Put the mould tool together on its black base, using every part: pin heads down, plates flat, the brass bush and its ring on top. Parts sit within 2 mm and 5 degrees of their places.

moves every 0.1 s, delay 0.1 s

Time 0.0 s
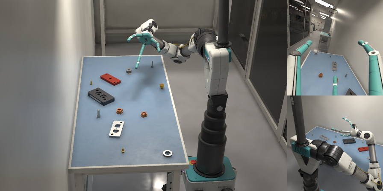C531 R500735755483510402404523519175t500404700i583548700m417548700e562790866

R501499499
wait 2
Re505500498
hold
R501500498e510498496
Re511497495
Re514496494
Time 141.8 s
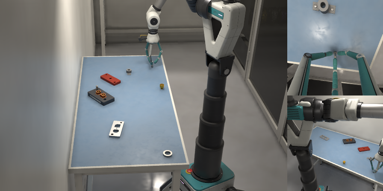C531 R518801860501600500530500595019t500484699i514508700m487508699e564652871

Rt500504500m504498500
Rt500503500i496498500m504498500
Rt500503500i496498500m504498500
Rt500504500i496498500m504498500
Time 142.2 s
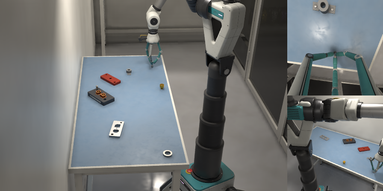C531 R518801860501600500530500595008t500489699i508505700m491505700e564652871

Ri500501500m499500500
Rt500499500i498499499m502498499
Rt500503499i492495497m508495497
Rt500505498i490493496m511494496
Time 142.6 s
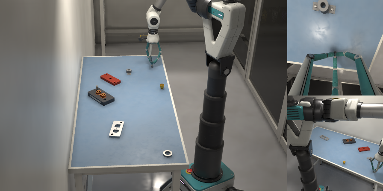C531 R518801860501600500530500595006t500489699i508504699m492504700e564651871

Rt500506498i491495497
Ri492496497m509496497
Rt500506498
hold
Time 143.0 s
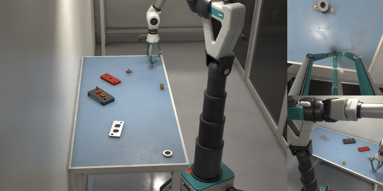C531 R518801860501600500530500595005t500490699i507503699m493504700e564652871

hold
R499488498501500501500e507498500
R496478496503500502500e511491499
R485468490506500504500e508487498
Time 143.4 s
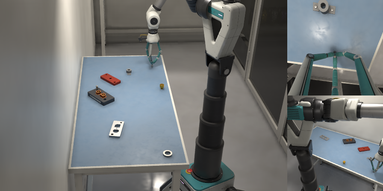C531 R518798860500600501530499595005t500490699i507504699m493504700e566650871

R472467481509500507500e496489497
R458471473512500510500e487497499
R449478466513500513500e478509500
R446484461513500516500e472520501
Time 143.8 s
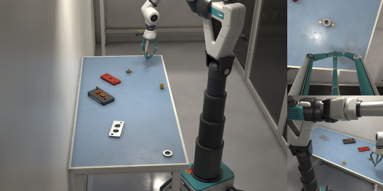C531 R506789854490599513530491595005t500490699i507504699m493504700e564648871

R446488457512500518500e468527501
R448491454510499519500e466532500
R450493451507499519500
R452494449502499516500
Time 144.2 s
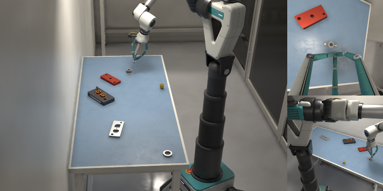C531 R487785840470592524532486594005t500490699i507504699m493504700e553657871

R455495447498499512500
R458495445496498509500
R461496444494498507500
R464497442493498506500
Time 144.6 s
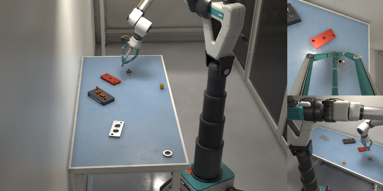C531 R471784822458589520531494595005t500490699i507504699m493504700e539665867

R468498440493498504500
R471498437492497503500
R473499436492497501500
R475499436491498496500
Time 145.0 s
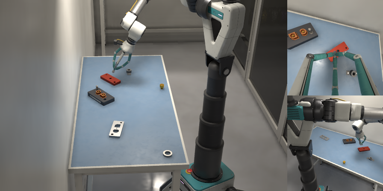C531 R460784801455589511529503596005t500490699i507504699m493504700e525671861

R477499435491499491500
R479499434491499485500
R481500433492499481500e453514460
R483502431494499479500
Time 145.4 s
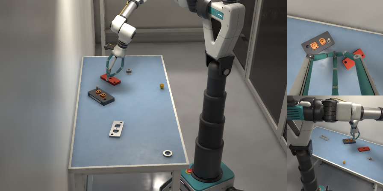C531 R453785779468595502529508595005t500490699i507504699m493504700e510677850

R485504431496499478500
R489508435499499479500
R492513442500500482500
R496517458500500487500
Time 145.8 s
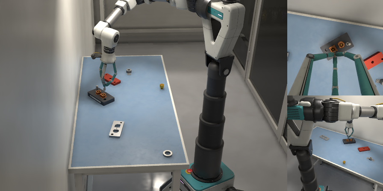C531 R450788757492600499529503596005t500490699i507504699m493504700e493682831

R499519476500500492500
R501514490500500496500
hold
hold
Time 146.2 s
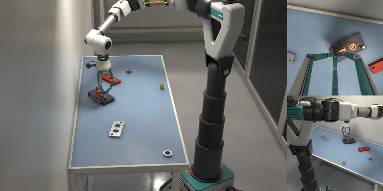C531 R449793750500600500530500595005t500490699i507504699m493504700e489686823

hold
R502499500
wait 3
R503498501
R503498502
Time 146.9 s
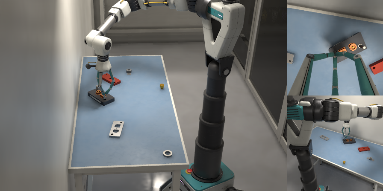C531 R450794750500600499530501595005t500490699i507504699m493504700e489686823

R503498502501500500500
R502499500
hold
Ri492497497m508495496
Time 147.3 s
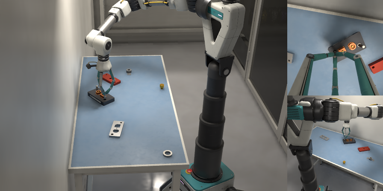C531 R450794751500600500530500595005t500490699i507504699m493504700e489686823

hold
hold
R502499501
R502500501
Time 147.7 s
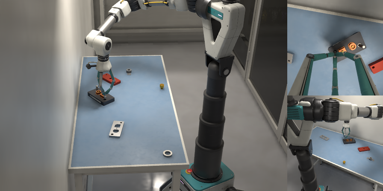C531 R450794751500600500530500595005t500490699i507504699m492504699e489686823

R502502501
R502503500
R502504500
R502503499
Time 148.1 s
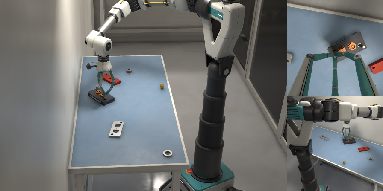C531 R450795751500600500530500595005t500490699i507504699m492504699e489687823

R501502500
R501501499
R501502500
R502503500
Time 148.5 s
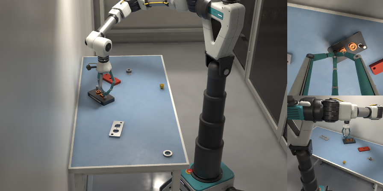C531 R450796751500600500530500595005t500490699i507504699m493504699e489687823

R501499500
R502498500i493495498
hold
hold
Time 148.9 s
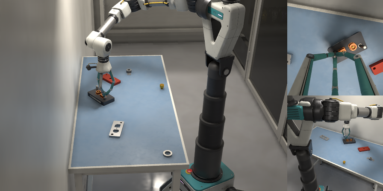C531 R450796751500600500530500595005t500490699i507504700m493504699e489687823

hold
hold
hold
Rt500507498i492496497m508497498
R502498500
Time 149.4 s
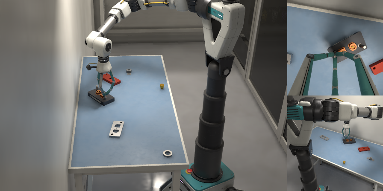C531 R450795751500600500530500595005t500490699i507504700m493504699e489687823

R501497500499500500500
Rt500506498i492495497m509495497
R500499499
R500500498
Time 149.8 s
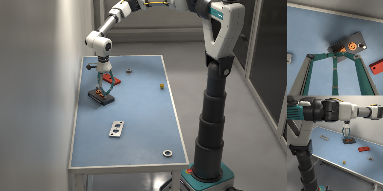C531 R450795751500600500530500595005t500491699i507504700m492504700e489687823

R501501498
R501502499
R502502500
R502502500
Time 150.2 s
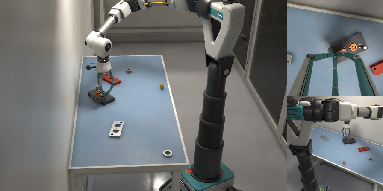C531 R450796751500600499530500595005t500491699i507504700m492504700e489687823

R501502499
R501503499
R501503500
R502503500
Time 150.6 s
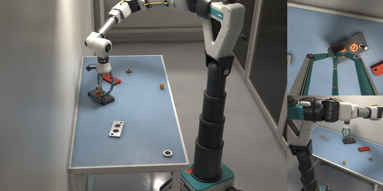C531 R450798751500600499530501595005t500491699i507504700m492504700e489688822

R502503500
R502503500
hold
hold
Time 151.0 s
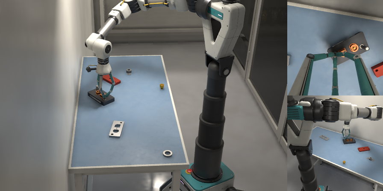C531 R450799751500600499530501595005t500491699i507504700m492504700e489689822

Rt500504499i494496498m506497498
Rt500501499i498499499m502499499
Rt500499500i501500500m499500500
Rt500499500i501501500m499501500
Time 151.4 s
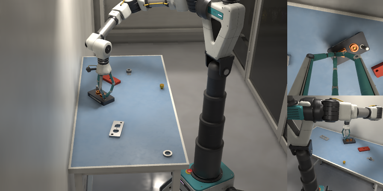C531 R450799751500600499530501595007t500490699i508504700m492505700e489689822

Rt500498500i502501500m498501500
Rt500498500i502501500m498501500
Rt500494500i507504500m494503500
Rt500489501i511506500m490506500
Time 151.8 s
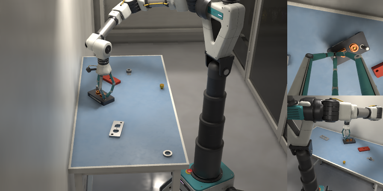C531 R450799751500600499530501595014t500486699i511506700m488507700e489689822

Rt500484501i514508500m487508500
Rt500483500i518510500m486508500
Rt500483500i521512500m485508500
Rt500483500i523514499m485509500
